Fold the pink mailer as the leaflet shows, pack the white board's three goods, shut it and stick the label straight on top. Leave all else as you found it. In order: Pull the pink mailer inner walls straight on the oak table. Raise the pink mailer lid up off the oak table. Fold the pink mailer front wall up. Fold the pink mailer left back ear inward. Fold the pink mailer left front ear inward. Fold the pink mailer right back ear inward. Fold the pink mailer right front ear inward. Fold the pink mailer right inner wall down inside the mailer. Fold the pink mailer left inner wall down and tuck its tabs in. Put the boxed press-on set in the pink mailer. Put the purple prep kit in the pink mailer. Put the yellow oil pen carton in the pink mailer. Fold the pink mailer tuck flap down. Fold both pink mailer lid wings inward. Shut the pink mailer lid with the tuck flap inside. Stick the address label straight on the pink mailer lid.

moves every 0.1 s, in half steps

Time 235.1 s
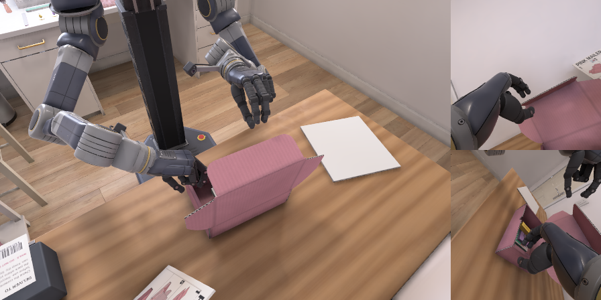C551 R481640340526595484589482541030t514524624i522568625m503570625r490541560l478540555e390627376 L521601357525557422470581550029t515475624i524431625m506431625r490460566l479461560e535647456

R475440477529536507500i502501500r500500504l500500503 L561494537516514530500e541484526
R466452472534544507500m501500500r500500502l500500502 L558494537517514532500e538482527
R465460471536548508500r500500502 L557494536517514532500e537480528
R465462471534548510500m501500500r500500502 L558496534517512532500e537478525
R466462469536546508500l501500501 L559498530516512533500e532478521
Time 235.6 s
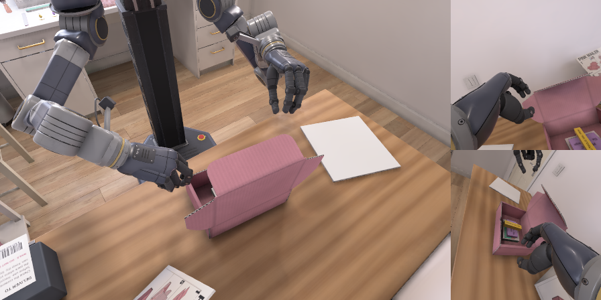C551 R472627333517598506599483496031t515524624i524569625m506570625r490541565l478540558e387617373 L536601366496572431456561566029t515475624i524430625m506431625r490460566l479461560e546642464

R470462467536546505500r500499501 L554504514516514533500
R478466464537546501500 L551508498514514532500
R492472458536546493500l500499501 L546512479514512532500
R505476453535544486500 L542516468516512533500
R512478451533542481500e511492497 L542520463513512533500
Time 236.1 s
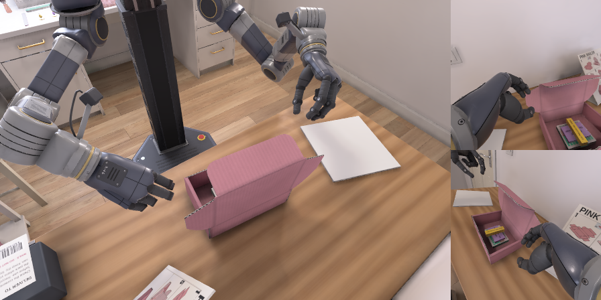C551 R469618323529590532586490450031t515524624i524569625m506570625r490540566l479539560e388612371 L549604364465575444449535579029t515475624i524430625m506431625r490460566l479461560e551635464

R518480451533544479500e511496497 L543520461513510533500
R520482451531544477500e513502498 L542520460514510532500
R519482452531544477500 L542520460514510532500
R519484452533544476500 L543522458514510532500
R518484457531540477500 L539520463513508531500
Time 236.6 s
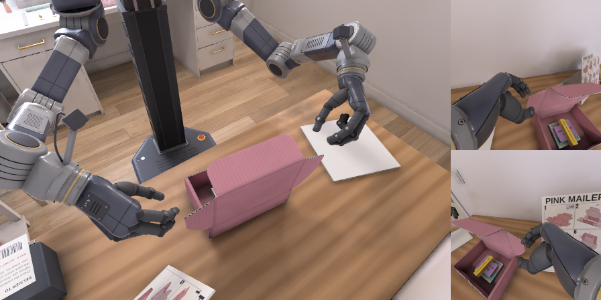C551 R475612309562568539556496417031t515524624i524569625m506570625r490540566l479539560e391612370 L560609353436566460452507587029t515475624i524430625m506431625r490460566l479461560e553624454

R512490475518524486500 L522512479508504518500
R503494494504508496500 L507504495
hold
hold
L500500503500500500500
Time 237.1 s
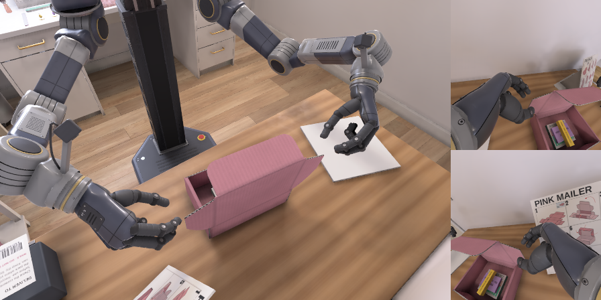C551 R477611305570561537547500412031t515524624i524569625m506570625r490540566l479539560e392613371 L563611350431562463454500589029t515475624i524430625m506431625r490460566l479461560e553620451

hold
R500500503
R500500503
hold
hold
R513510506 L485510492
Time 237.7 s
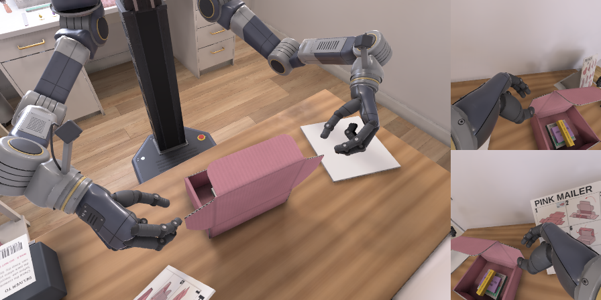C551 R477611305570561537547500412031t515524624i524569625m506570625r490540566l479539560e392613371 L563611350430562464454500589029t515475624i524430625m506431625r490460566l479461560e553620451

R526522513501502501500 L474522481501500501500
R530528514504502501500 L469528477503500503500
R532528513 L468528479
R532526513501500501500 L468526479501500501500
R529524513503500503500 L471522482
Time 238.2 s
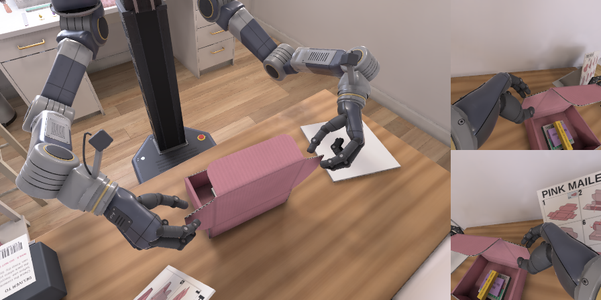C551 R486618308569561538546502411031t515524624i524569625m506570625r490540566l479539560e395617371 L555618344429561465454498589029t515475624i524430625m506431625r490460566l479461560e549623448

R516514509 L483514489503500500500
R506504505
hold
hold
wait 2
R497496503
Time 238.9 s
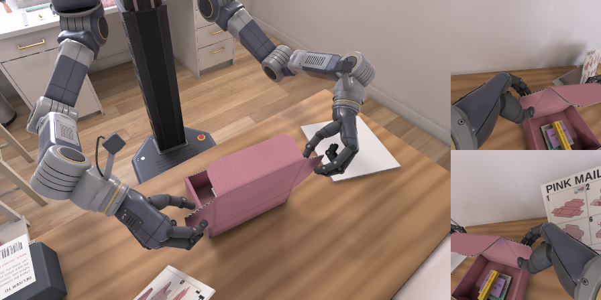C551 R488621309569561538546504411031t515524624i524569625m506570625r490540566l479539560e397618371 L553620342429562466454496589029t515475624i524430625m506431625r490460566l479461560e548624447

hold
hold
hold
Rt500504500i500495500m500496500 Lt500496500i500504500m500504500
hold
Ri500495500m500496500 Lt500496500i500504500m500505500
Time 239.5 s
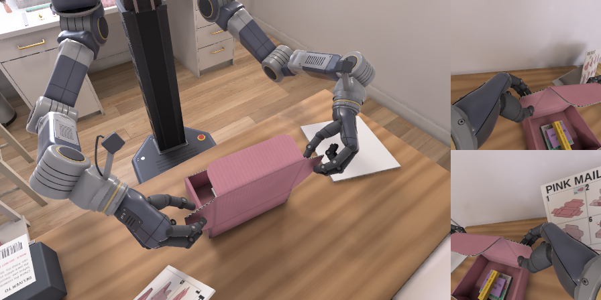C551 R488620309569561538546504411023t515527624i524565625m506566625r490540566l479539560e397618371 L553620342429562466454497589023t515472624i524434625m506434625r490460566l479461560e548624447

Rt500503500i500495500m500496500 Lt500497500i500504500m500505500
Ri500495500m500496500 Lt500497500i500504500m500505500
Rt500503500i500495500m500496500 Lt500497500i500504500m500505500
Rt500503500i500495500m500496500 Lt500497500i500505500m500505500
Rt500503500i500495500m500496500 Lt500497500i500505500m500505500
